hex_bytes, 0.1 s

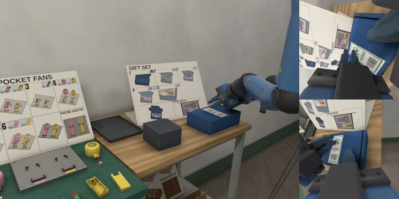R 389 386 1094, -74 61 28, 54 30 78, 0. L 306 366 1084, -46 64 61, 38 77 -51, 12. Base. Camera 468, 1 31 95, 100 -2 0

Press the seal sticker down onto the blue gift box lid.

800800800800800800FFF8037E8891800800800DF4800800800
